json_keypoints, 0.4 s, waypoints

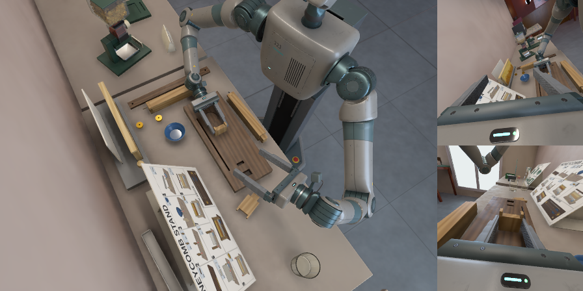R 374 -106 69, 25 94 -24, 96 -26 -1, 60. L 514 166 370, 7 -98 -19, -93 0 -37, 128. Base. Camera 819 312 1178, -31 -29 -91, -70 71 1
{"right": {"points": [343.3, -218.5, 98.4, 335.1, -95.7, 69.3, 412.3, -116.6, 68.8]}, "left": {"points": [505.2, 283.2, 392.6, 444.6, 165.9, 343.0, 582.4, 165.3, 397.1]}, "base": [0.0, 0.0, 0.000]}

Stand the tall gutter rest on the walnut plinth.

{"right": {"points": [342.2, -218.0, 98.5, 327.7, -93.9, 67.7, 417.4, -118.4, 67.1]}, "left": {"points": [506.1, 283.2, 391.7, 445.6, 166.0, 342.1, 583.3, 165.3, 396.3]}, "base": [0.0, -0.1, 0.000]}
